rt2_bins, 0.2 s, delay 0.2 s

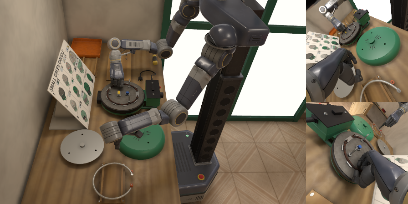R 450 -116 55, 0 0 -100, -7 100 0, 6, tips 17 32 106, 18 62 107, 6 43 74, -10 40 66, -22 39 59. L 496 339 120, 0 0 -100, 16 99 0, 10, tips 17 -29 106, 18 -64 108, 7 -43 75, -10 -40 66, -21 -39 60. Base. Camera 548 1085 1092, -18 -70 -69, -98 17 8

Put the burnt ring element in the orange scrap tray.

0 128 128 128 128 128 128 248 128 124 128 129 126 128 128 128 128 128 128 128 128 128 128 128 128 128 128 128 128 240 128 127 127 128 130 127 128 128 127 128 128 127 128 128 128 128 128 128
